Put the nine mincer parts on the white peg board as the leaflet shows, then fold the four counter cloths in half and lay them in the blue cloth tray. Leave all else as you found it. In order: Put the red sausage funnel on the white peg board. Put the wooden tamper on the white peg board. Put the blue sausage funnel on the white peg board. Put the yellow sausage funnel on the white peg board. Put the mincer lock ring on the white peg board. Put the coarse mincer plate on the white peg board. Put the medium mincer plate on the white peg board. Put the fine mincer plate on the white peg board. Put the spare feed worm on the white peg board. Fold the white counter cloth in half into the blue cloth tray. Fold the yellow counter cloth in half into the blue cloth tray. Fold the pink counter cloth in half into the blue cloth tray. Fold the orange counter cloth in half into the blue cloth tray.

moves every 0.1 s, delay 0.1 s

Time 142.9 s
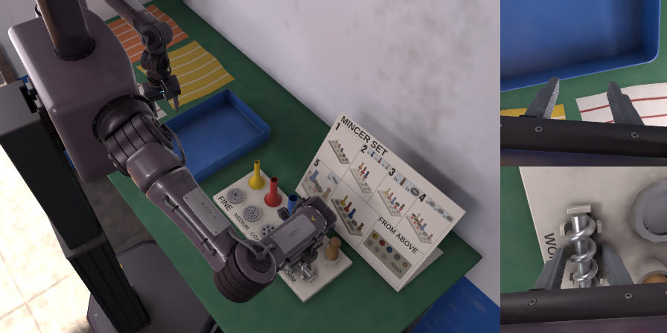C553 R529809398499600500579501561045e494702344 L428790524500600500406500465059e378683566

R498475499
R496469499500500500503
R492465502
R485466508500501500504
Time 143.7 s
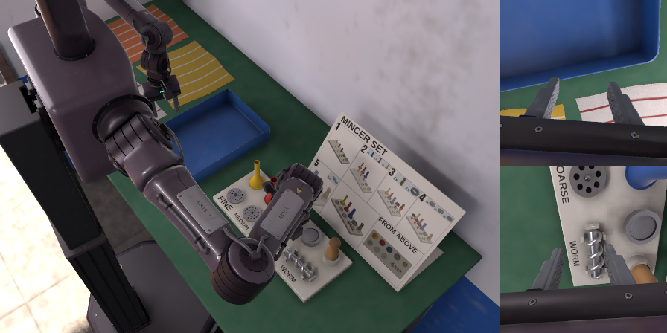C553 R517788406500600500581500558049e493693340 L428790524500600500406500465059e378683566

R465499527500503500500
R465499528500503500500e510518517
R466498528500503500500e514515522
R466498528500502500504e517512525
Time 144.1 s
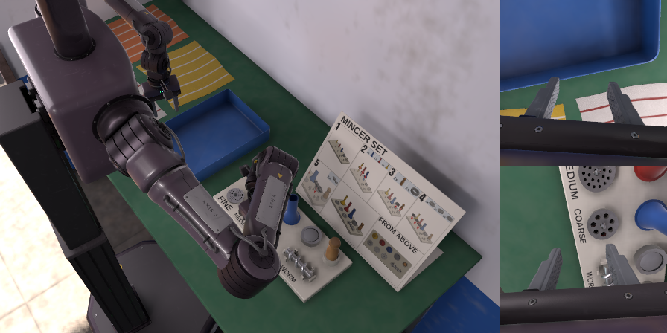C553 R502788418501600500584499554054e496701346 L428790524500600500406500465059e378683566

R465499528500502501500e519510529
R466499527500503501500e520509534
R466499527500503500500e521508539
R466498528500503500500e520508545
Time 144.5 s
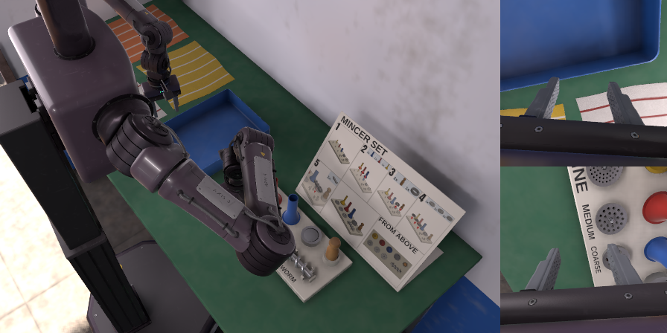C553 R487788431500600500586500551058e503706359 L428790524500600500406500465059e378683566

R468499529500503500500e519504550
R469501530500504500503e518500555
R470501532500504500500e515497559
R470501532500504501500e511492562
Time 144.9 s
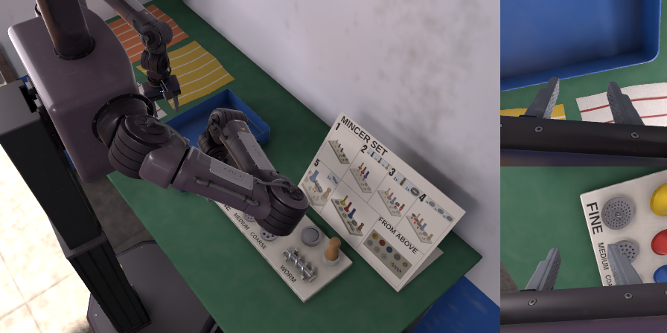C553 R473788444500600500589500547058e512708381 L428790524500600500406500465059e378683566

R471501532500504501500e506487563
R471501532500504500503e500485563
R471501532500504500500e494482563
R471501531500504500500e490480559
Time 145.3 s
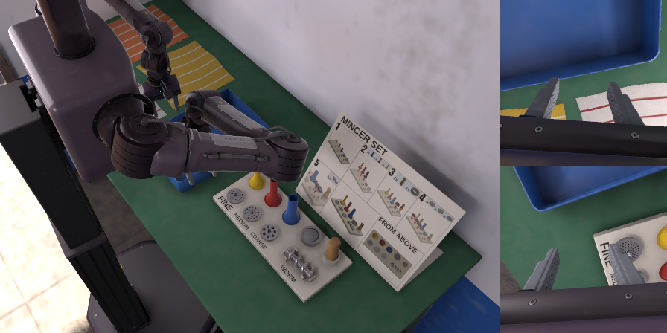C553 R460789459500600500591500541061e514703410 L428790524500600500406500465059e378683566

R474501528501504500500e487480550
R478501524501503500500e486483540
R483501518500502501500e487490528
R488500512500502501500e490493519
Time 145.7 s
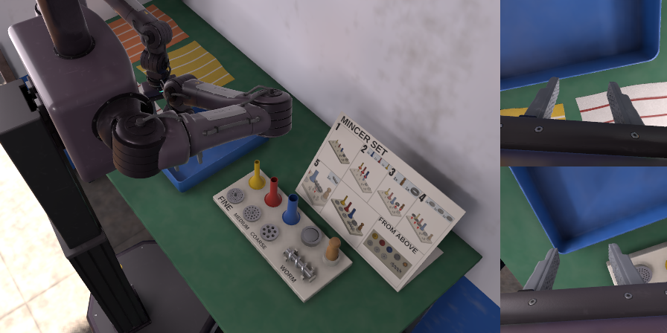C553 R449790471501600500593499536061e507695433 L428790524500600500406500465059e378683566

R493499506e495495510
R498499501
hold
hold
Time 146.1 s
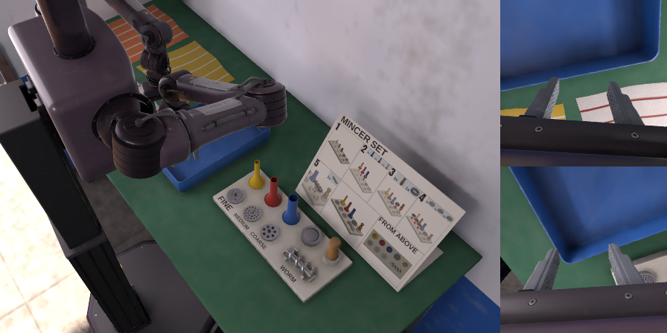C553 R447790474500600500594500535061e505693438 L428790524500600500406500465059e379683566

hold
hold
R500500498
hold
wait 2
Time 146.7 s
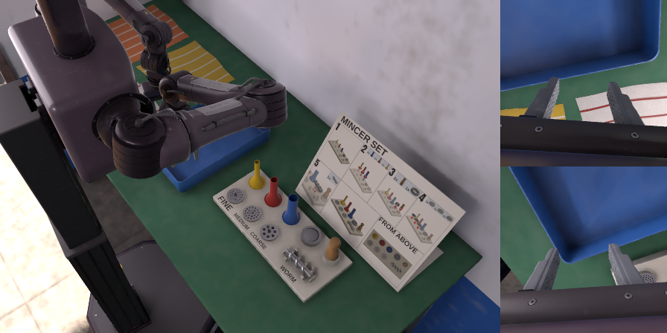C553 R447790474500600500594500535061e505693438 L428790524500600500406500465059e378683566

B500503502
B500509507
B500519514
B500529521
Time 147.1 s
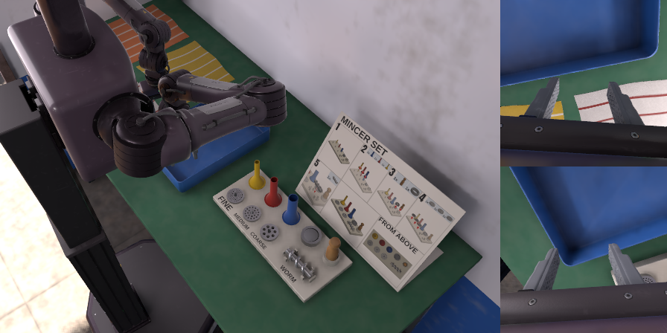C553 R445790476500600500593500536061e504693440 L425790526500600500407500464059e376683567

B500537528
B499544533
B499549536
B499551538
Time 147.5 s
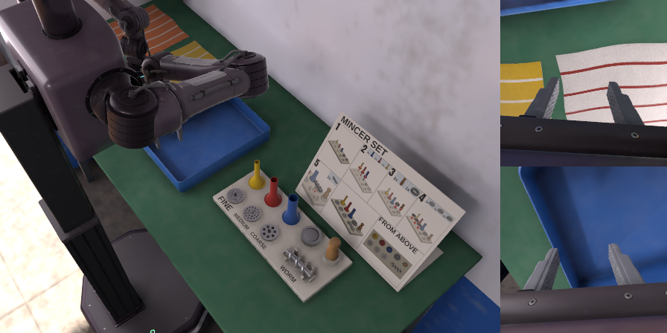C553 R431790495500600500590500544061e494693462 L407790543500600500411500455059e357683577

B499552539
B499551538
B499548536
B499543533
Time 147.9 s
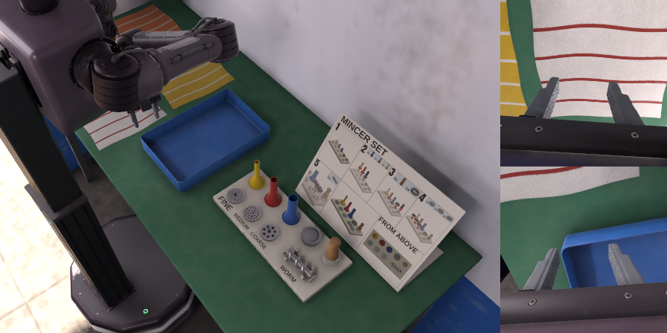C553 R410790517500600500584500555061e477693492 L380790562500600500417500445059e327683590

B499537528
B500529522
B500520515
B500510508
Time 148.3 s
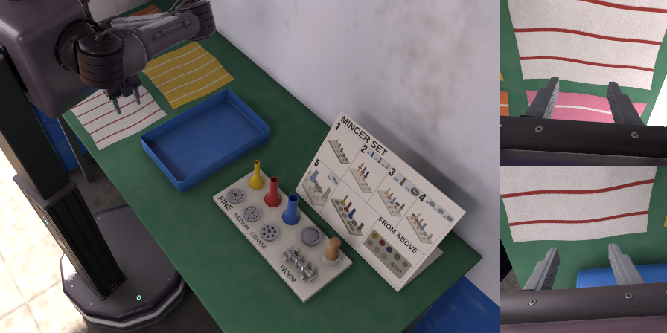C553 R395790531500600500579500561061e463693512 L362790573501600500421500438059e305683597

hold
hold
hold
hold
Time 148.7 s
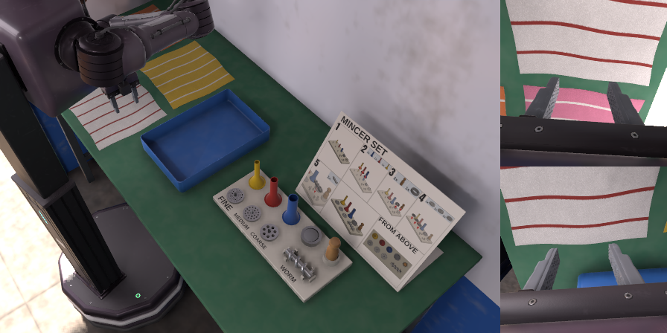C553 R395790531500600500579500562061e461693515 L361790573500600500422500438059e301683598

hold
hold
hold
hold
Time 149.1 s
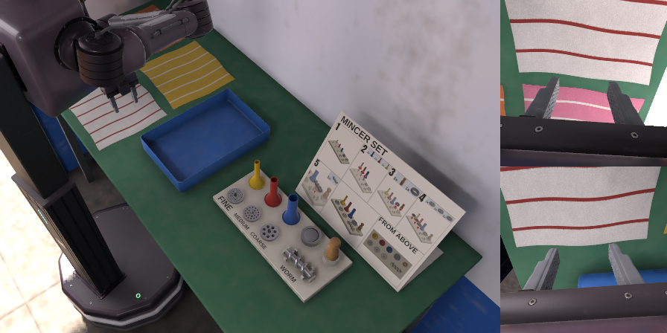C553 R394790532500600500578500562061e460693516 L360790574500600500422500438059e300683598

L501499498
R500496499 L500496499
R499489499e500490500 L499489499e500491500
R499482499e500482500 L499482499e501482500
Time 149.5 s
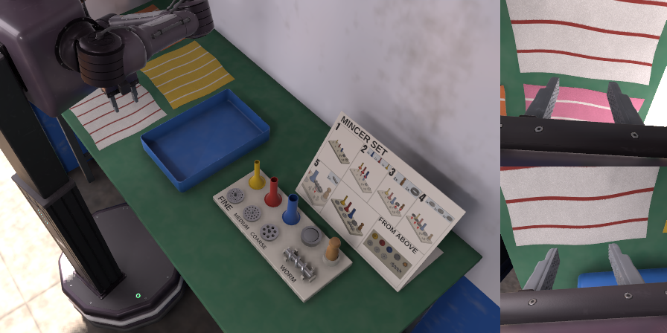C553 R394789532500600500579500562061e460692515 L360789574500600500422500438059e300683598

R500479498e500479500 L500479499e502478501
R500482498e500482500 L500481498e502481501
R501488498e500487500 L501487498e502487501
hold
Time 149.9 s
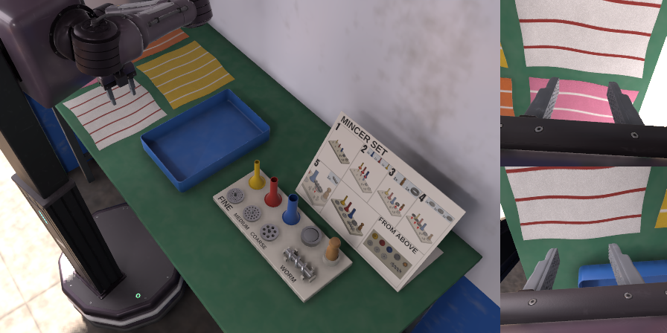C553 R394780532500600500578500562061e460684516 L360780574500600500422500438059e300674598

R500499499 L500499499
hold
hold
hold
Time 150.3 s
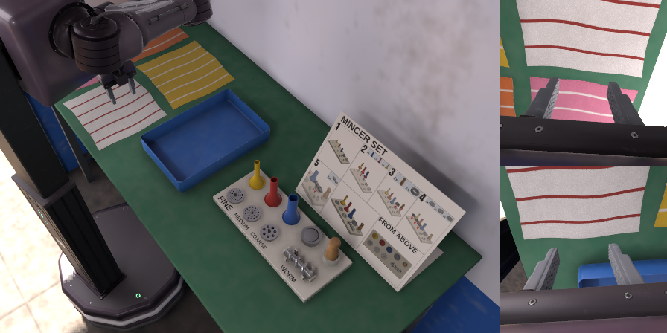C553 R394780532500600500578500562061e460683516 L360780574500600500422500438059e301673598

R500504498 L500504498
R500510498500500500497 L500510498
R499515498 L500515499
R499519498 L499519499500500500497
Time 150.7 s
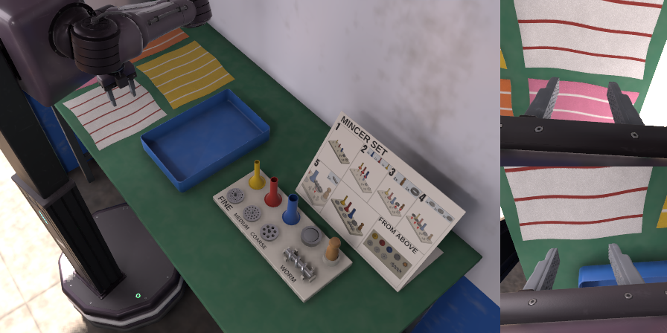C553 R394783531500600500579500562061e460684516 L360783574500600500422500438059e301674598

R499524498 L499523498
R499527498 L499526497
R498528497501501500496 L499527497500501500500
R499527497501501500495e493513498 L499527498e507516499
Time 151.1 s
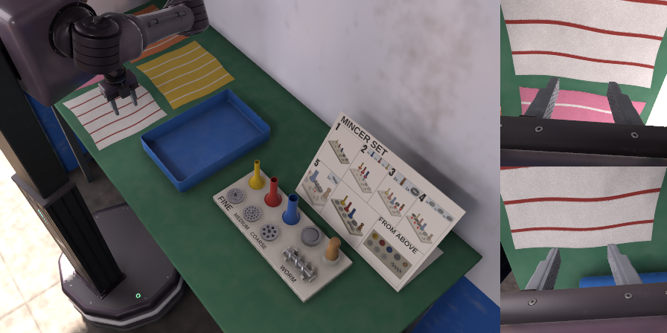C553 R393794531500600500579500562054e457690515 L360794573500600500422500438056e305679599

R499527497e492512499 L500526498501500500496e506517498
R498527498e492513498 L499526498501500500495
R498525498 L499524498
R500521498 L500521498
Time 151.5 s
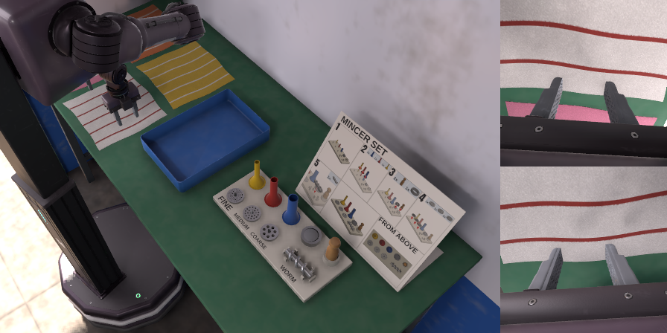C553 R392807530500600500579500561053e454697514 L359807573500600500421500438051e309686599

R500516498500500500497 L500516498
R499511498 L500510499
R499505498 L500505499
R500501499
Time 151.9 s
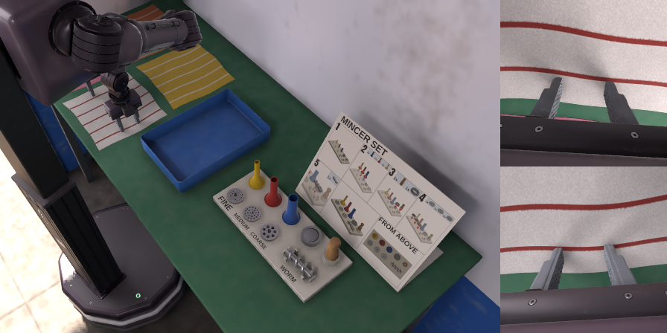C553 R392813530500600500579500561050e451701513 L359813573500600500421500438051e312690598

hold
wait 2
L500499499
R500500499
R500501499 L500500499
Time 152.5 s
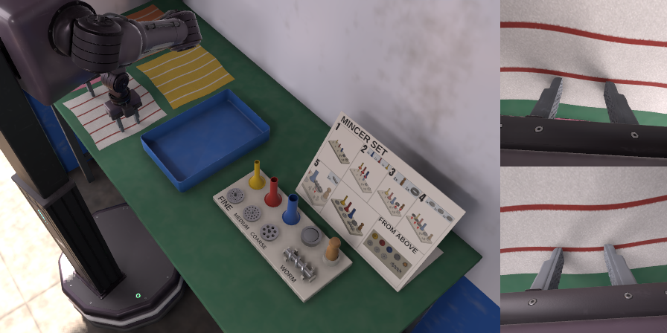C553 R392814530500600500579500561050e451701513 L359813573500600500421500438051e312690598

R500502498 L500501499
R500502498
R500502499 L500500499
R500502499 L500500499
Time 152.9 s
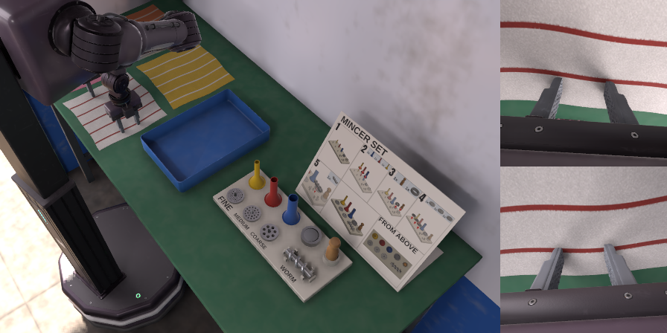C553 R392814530500600500579500561050e451702513 L359814573500600500421500438051e312690598

R500503499 L500501499
R500502499 L500501499
R500502499500500500492 L500500499500500500493
hold
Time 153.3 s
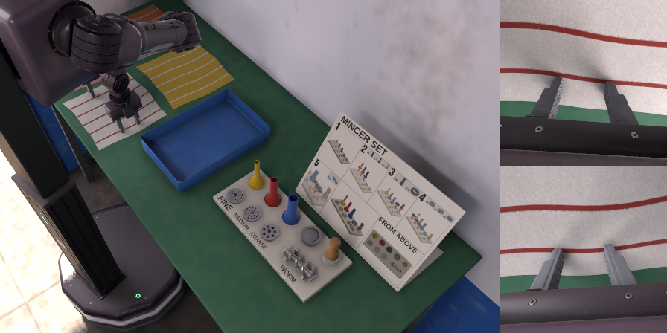C553 R392814530500600500579500561050e451702513 L359814573500600500421500438051e312691598

L500500499
L500501499500500500490
R500501499
L500501499500500500503
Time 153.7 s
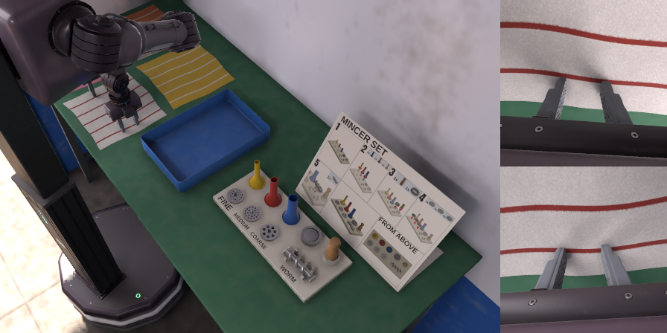C553 R392814530500600500579500561042e451702513 L359814573500600500421500438042e312691598

R500502499501501500495 L500501499500500500496
hold
R501502499500500500500
hold
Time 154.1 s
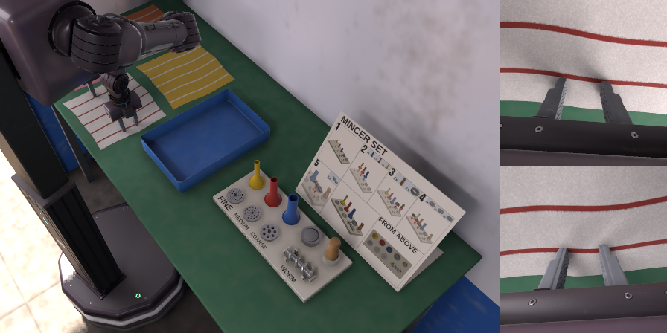C553 R392814530500600500579500561038e451702513 L359814573500600500421500438039e312691598

hold
hold
R501501499501500500494 L500501499500500500493
hold
R501502499
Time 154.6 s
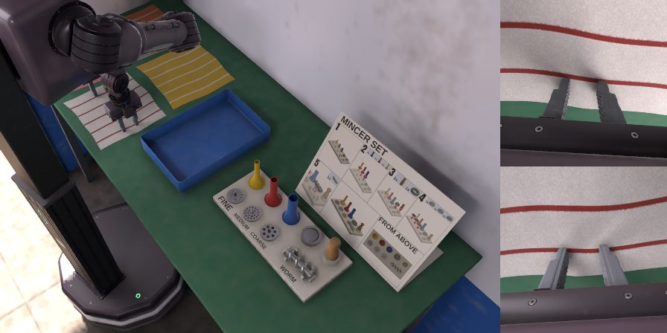C553 R392814530500600500579500561038e451702513 L359814573500600500421500438033e312691598

R501502499500500500500 L500500499
hold
L500501499
R501502498500500500493 L500501499500500500494
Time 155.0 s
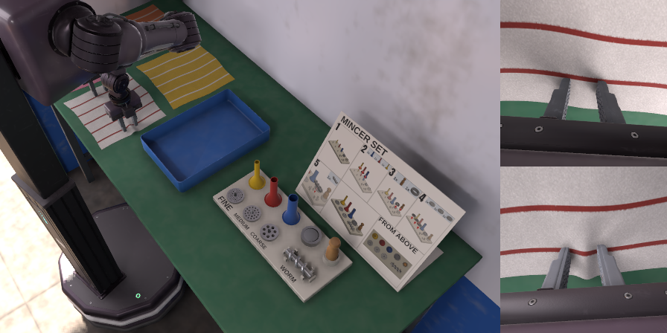C553 R392814530500600500579500561033e451702513 L359814573500600500421500438032e312691598

hold
hold
hold
hold
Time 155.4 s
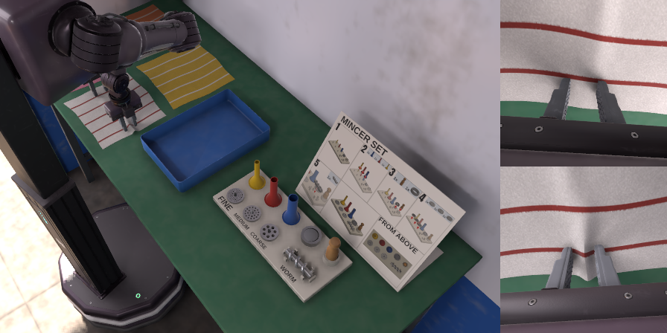C553 R392814530500600500579500561026e451702513 L359814573500600500421500438027e312691598

hold
R500502498500500500494 L500501499500500500494
hold
hold
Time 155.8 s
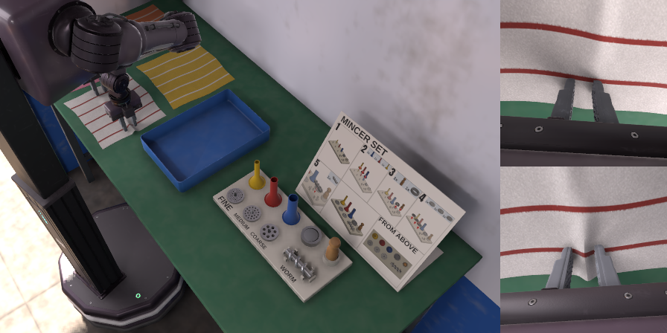C553 R392814530500600500579500561026e451702513 L359814573500600500421500438021e312691598

hold
hold
hold
R501502499500500500493 L500501499500500500494
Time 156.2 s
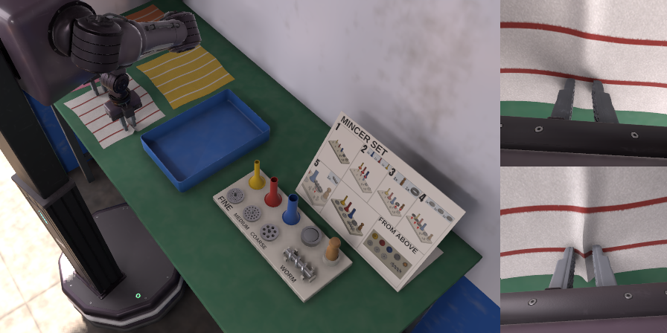C553 R392814530500600500579500561021e451702513 L359814573500600500421500438021e312691598

hold
hold
hold
R500500499 L500499499
